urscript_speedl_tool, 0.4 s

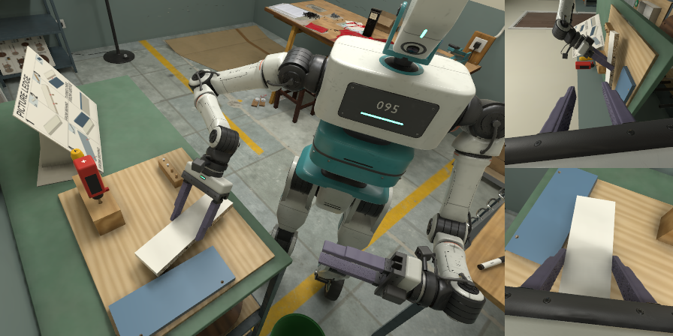R -105 687 448, -33 82 -46, -79 3 61, 85. L 219 555 312, -92 10 38, 15 98 9, 50. Base. Camera 757, 7 70 71, 99 -10 0

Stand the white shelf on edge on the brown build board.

speedl(in_tool([-0.001, -0.021, -0.059, 0.48, -0.07, -0.54]), a=5) # right
rq_move(106) # right
speedl(in_tool([0.000, 0.000, 0.000, 0.00, 0.00, 0.00]), a=5) # left
rq_move(155) # left
set_base([0.000, 0.000, 0.000])
